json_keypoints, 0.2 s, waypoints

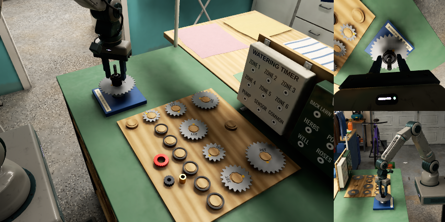R 460 243 964, 0 0 -100, -72 69 0, 43. Base. Camera 230 -464 1461, 39 63 -67, 86 -51 1
{"arm": {"points": [459.7, 243.4, 1083.5, 482.3, 221.3, 963.5, 436.7, 265.1, 963.5]}, "base": [0.0, 0.0, 0.000]}

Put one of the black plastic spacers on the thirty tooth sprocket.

{"arm": {"points": [459.5, 243.5, 1078.1, 478.7, 224.9, 958.1, 440.3, 261.9, 958.0]}}
